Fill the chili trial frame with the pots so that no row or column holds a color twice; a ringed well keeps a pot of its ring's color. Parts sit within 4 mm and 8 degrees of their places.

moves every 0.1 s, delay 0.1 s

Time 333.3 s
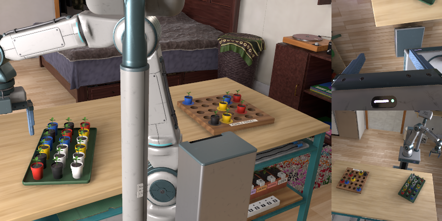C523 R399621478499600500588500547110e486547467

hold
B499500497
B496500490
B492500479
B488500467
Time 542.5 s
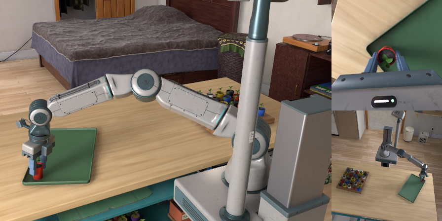C523 R393686541484598507542500591040e487607550

R511470509500501500500
R524468520500503500500
R536479529500505500500
R542489535500506499500
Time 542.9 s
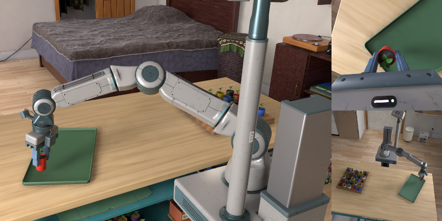C523 R400676546484598508544500590040e495595557

R544494537500505499500
R544498536500505499500e534473525
R544499537500506500500
R544498537500506500500
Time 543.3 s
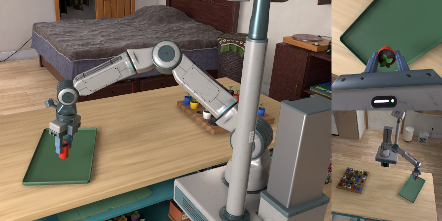C523 R417674562485598509551500586040e509583567

R544498537500506499500
R544499536500506499500
R544499537500506499500
R544498536499506500500e534485513
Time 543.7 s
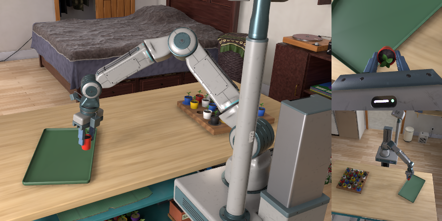C523 R435674578486598510558500581040e523574573

R543498536499506500500e534487513
R544499537500505500500e532488510
R544499537500505500500e531488507
R544499536500506499500e530490506
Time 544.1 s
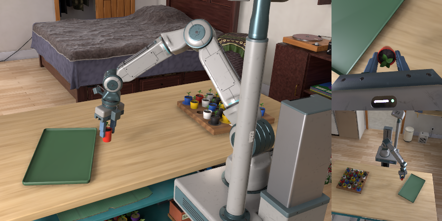C523 R452673593486598511564501577040e536569577

R543499537500506499500e529492506
R543499537500506500500e529493505
R544499537500506500500e528493505
R544498536500506500500e527495505
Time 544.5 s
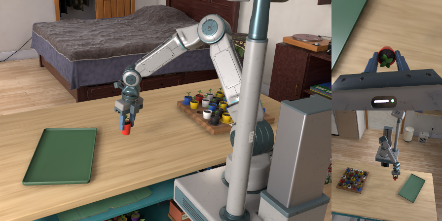C523 R470673609487598512571501571040e548565580

R543498536500505499500e526496505
R543499536500506499500e526498505
R543499537500506500500
R544499537500506500500
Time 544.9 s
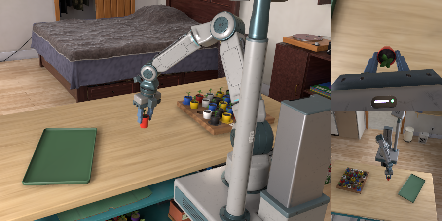C523 R487672625489599513576500565040e559565583

R544498537501506500500
R543499537501506500500
R543499537500506500500
R544499537500505500500e524507510
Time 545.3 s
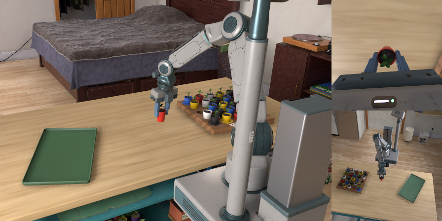C523 R505672640490598514581500558040e568565585

R544499537500505500500e524508510
R543498536500506500500e522509510
R543499536500506500500
R543499537501506500500
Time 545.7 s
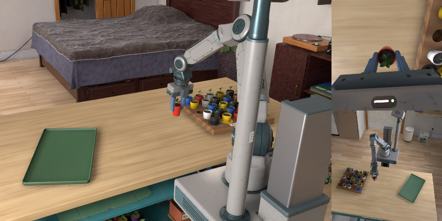C523 R523671656491599514586501551040e578569590

R544499537500506500500
R544500537500506499500
R542502535500505499500
R534507529501504500500
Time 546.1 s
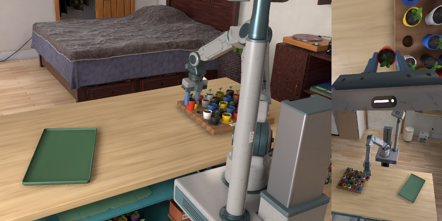C523 R541671672493599515590500544040e584575595

R526510522501504500500
R514508512e508510508
hold
R501500500
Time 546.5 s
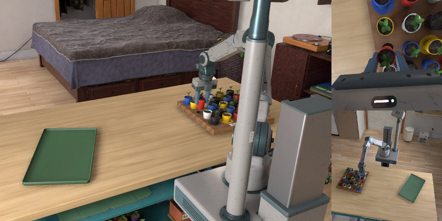C523 R549675680493599516591500540040e587579598

hold
R500501500
R500509501
R501518501
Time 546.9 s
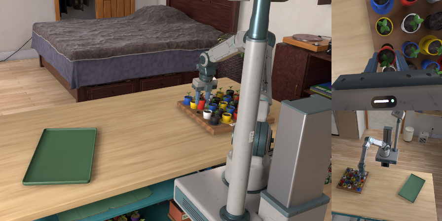C523 R549675680493598516591500540040e587579599

R501524500
R500522500500500501512
R500514500
R500506499500500500500
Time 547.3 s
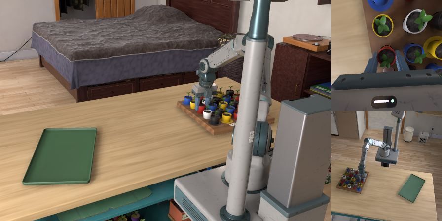C523 R550684680493598516591500540040e587583602

hold
hold
hold
hold
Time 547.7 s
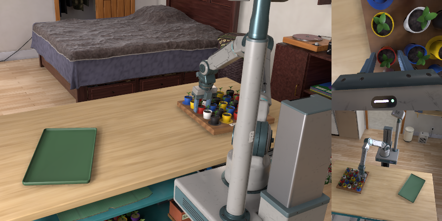C523 R550685680493598516591500540052e587583602

hold
R500484501
R500467500
R500454499
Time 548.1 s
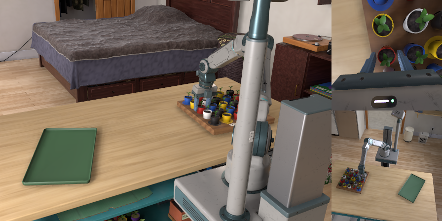C523 R550678680493598516591500540052e587580599

R501451496500500500528
R502450491
R502451482e504476474
R503456472
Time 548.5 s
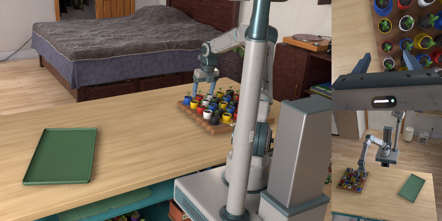C523 R550658676493598516591500540080e588571590

R505462467
R504470469
R503477476
R502488486
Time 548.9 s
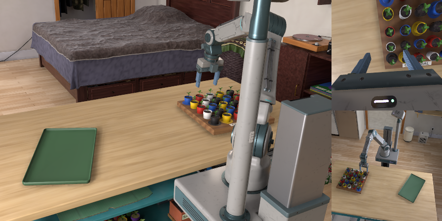C523 R552645664493598516592500540080e589560577

hold
hold
hold
hold
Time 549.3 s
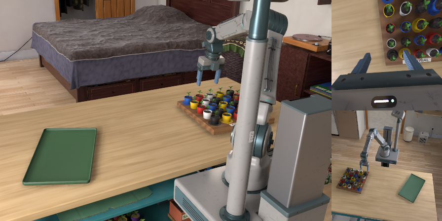C523 R552644663493598516592500540080e589560575

hold
hold
hold
hold
